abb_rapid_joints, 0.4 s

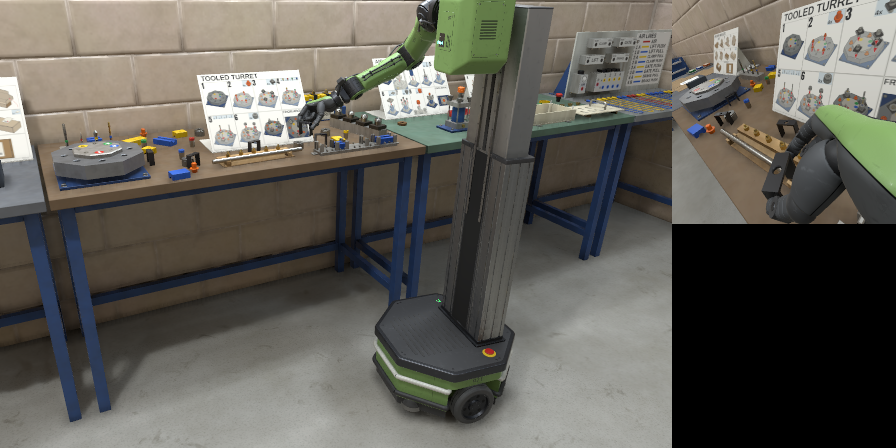R joints -30 57 111 -27 124, 445 -375 983, 57 48 -66, 62 -78 -3, 26, tips 13 19 124, 15 75 125, 6 45 63, -11 43 56. Torso joints 838. Base. Camera 1025 1499 1472, -32 -85 -41, -94 34 3
MoveAbsJ [-30.2,57.5,111.3,-27.3,124.1], vmax, fine, tool0;
g_MoveTo 26.4;
Set_thumb [12.5,18.8,124.1];
Set_index [14.8,75.3,125.1];
Set_middle [6.4,45.0,62.5];
Set_ring [-10.7,43.5,55.9];
Set_torso [838.3];
Set_base [0.0,0.0,0.0];

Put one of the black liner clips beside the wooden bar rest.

MoveAbsJ [-26.7,51.3,108.2,-24.2,115.6], vmax, fine, tool0;
g_MoveTo 11.5;
Set_thumb [15.2,45.7,117.1];
Set_index [18.9,47.3,117.8];
Set_middle [6.4,45.0,62.4];
